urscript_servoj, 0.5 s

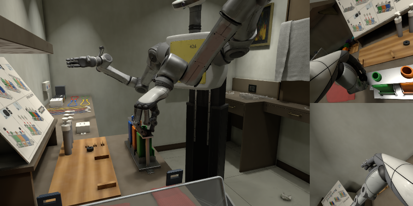R joints -28 45 55 113 -79 43 -123, 411 -561 375, 76 65 -3, 65 -76 -9, 104, tips 9 -10 133, 25 112 135, 7 113 135, -11 113 131. L joints 107 53 -132 132 26 -52 125, 561 124 140, 0 0 -100, -99 12 0, 22, tips 15 -31 134, 25 -69 136, 7 -70 136, -11 -43 71. Torso joints 723. Base. Camera 1033 572 361, -74 -65 -20, -66 75 -1
servoj([-0.4850, 0.7844, 0.9588, 1.9771, -1.3830, 0.7553, -2.1445]) # right
rq_move(0) # right
set_thumb([0.009, -0.010, 0.133]) # right
set_index([0.025, 0.112, 0.135]) # right
set_middle([0.007, 0.113, 0.135]) # right
set_ring([-0.011, 0.113, 0.131]) # right
servoj([1.8686, 0.9273, -2.3065, 2.3110, 0.4613, -0.9127, 2.1827]) # left
rq_move(200) # left
set_thumb([0.015, -0.031, 0.134]) # left
set_index([0.025, -0.069, 0.136]) # left
set_middle([0.007, -0.070, 0.136]) # left
set_ring([-0.011, -0.043, 0.071]) # left
set_torso([0.723])
set_base([0.000, 0.000, 0.0000])

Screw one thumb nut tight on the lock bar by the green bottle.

servoj([-0.4824, 0.7833, 0.9552, 1.9729, -1.3829, 0.7555, -2.1484]) # right
servoj([1.8599, 1.0271, -2.3865, 2.0474, 0.3078, 0.0021, 1.3240]) # left
rq_move(248) # left
set_thumb([0.021, -0.073, 0.114]) # left
set_index([0.022, -0.048, 0.127]) # left
set_middle([0.006, -0.049, 0.125]) # left
set_ring([-0.011, -0.043, 0.066]) # left
set_base([0.000, 0.000, -0.0002])
